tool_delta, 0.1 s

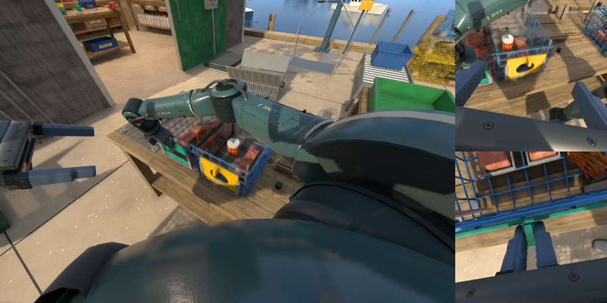R -247 472 457, 14 96 23, 85 0 -53, 11. L -274 225 208, 77 44 46, 51 2 -86, 110. Base. Head -38 48. Camera 631, 0 74 67, 100 0 0

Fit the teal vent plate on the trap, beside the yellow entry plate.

R500500500500500500517 L500500500
